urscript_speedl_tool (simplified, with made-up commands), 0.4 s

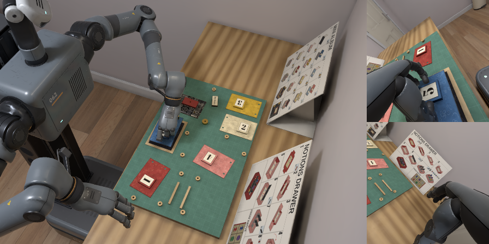R -197 900 367, 0 100 1, 99 0 -13, 96, tips 17 -13 122, 29 106 123, 6 107 125, -18 107 121. L -68 1157 787, -3 100 3, 18 -2 98, 23, tips 16 -20 108, 26 -73 109, 6 -45 63, -14 -43 57. Base. Camera 1205, 0 81 59, 100 0 0

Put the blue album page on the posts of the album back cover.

right: speedl(in_tool([0.000, 0.000, 0.000, 0.00, 0.00, 0.00]), a=5)
right: rq_move(0)
right: set_thumb([0.000, 0.000, 0.000])
right: set_index([0.000, 0.000, 0.000])
right: set_middle([0.000, 0.000, 0.000])
right: set_ring([0.000, 0.000, 0.000])
left: speedl(in_tool([0.000, 0.000, 0.058, 0.00, 0.00, 0.01]), a=5)
left: rq_move(234)
left: set_thumb([0.000, 0.000, 0.000])
left: set_index([0.000, 0.000, 0.000])
left: set_middle([0.000, 0.000, 0.000])
left: set_ring([0.000, 0.000, 0.000])
set_base([0.000, 0.000, 0.000])
